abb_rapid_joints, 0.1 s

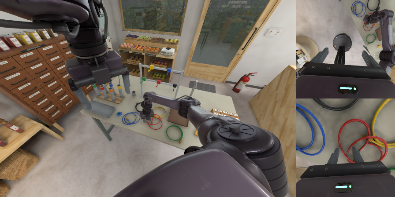R joints 49 33 -65 52 -67 -25 113, 528 -286 21, -1 0 -100, -28 -96 0, 43. L joints 165 0 -121 97 -42 70 -162, 372 -58 572, 0 0 -100, 0 -100 0, 110. Torso joints 875. Camera 125 -45 787, 59 -37 -72, -53 -85 0
T_ROB_R: MoveAbsJ [48.6,33.1,-65.4,52.1,-67.3,-25.4,112.6], vmax, fine, tool0;
T_ROB_R: g_MoveTo 43.4;
T_ROB_L: MoveAbsJ [164.7,0.2,-121.4,97.1,-42.0,70.0,-162.5], vmax, fine, tool0;
T_ROB_L: g_MoveTo 110.0;
Set_torso [874.7];

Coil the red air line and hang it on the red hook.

T_ROB_R: MoveAbsJ [48.4,32.0,-65.8,49.7,-65.7,-25.0,111.1], vmax, fine, tool0;
